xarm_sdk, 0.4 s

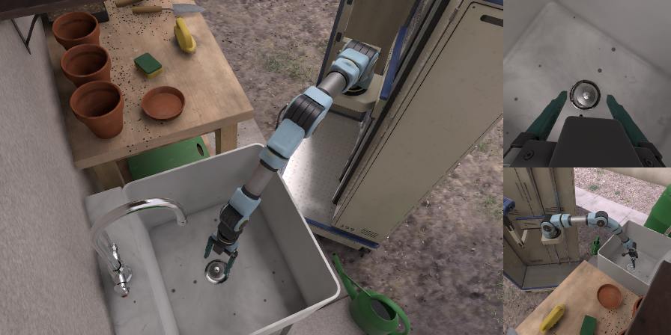R 898 -337 640, 35 -10 -93, -28 -96 0, 77. Camera 1269 -147 1926, -51 -15 -85, -37 93 6
arm.set_servo_cartesian([897.5, -337.2, 640.2, -179.9, -21.3, -16.4])
arm.set_gripper_position(821)

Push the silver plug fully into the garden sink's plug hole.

arm.set_servo_cartesian([877.0, -330.9, 727.1, -179.9, -21.1, -16.4])
arm.set_gripper_position(850)
